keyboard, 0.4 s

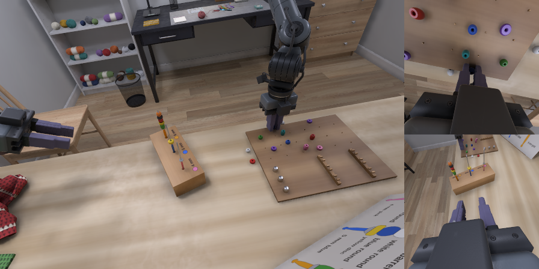R -360 321 348, 83 52 19, 22 0 -98, 30. L 187 489 510, -1 100 0, -97 -1 -23, 13. Base. Camera 512, -7 70 71, 99 10 0

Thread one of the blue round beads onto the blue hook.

L> a1 r26 w1 q1 x13
